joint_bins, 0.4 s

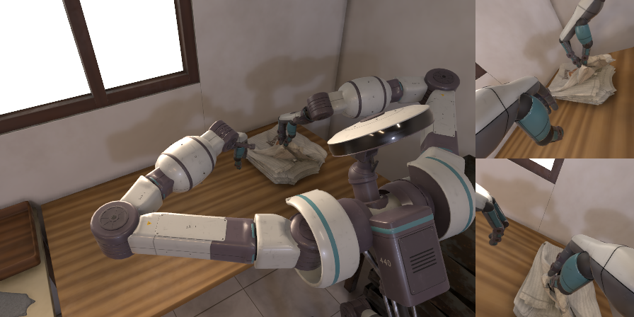R joints 150 45 -101 128 66 -69 84, 667 -30 192, 7 14 -99, 99 14 9, 0, tips 19 48 153, 31 62 155, 6 64 154. L joints 139 71 -91 132 77 -55 34, 639 180 178, 13 -10 -99, -82 55 -16, 40, tips 21 -27 153, 30 -88 155, 6 -88 154. Torso joints 282. Base. Camera -379 565 962, 76 -28 -58, -37 -93 -3

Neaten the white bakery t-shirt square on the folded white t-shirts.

125 116 124 144 105 112 156 0 128 128 128 128 128 128 128 128 128 131 131 129 128 128 120 135 86 128 128 128 128 128 128 128 128 128 127 128 128 128
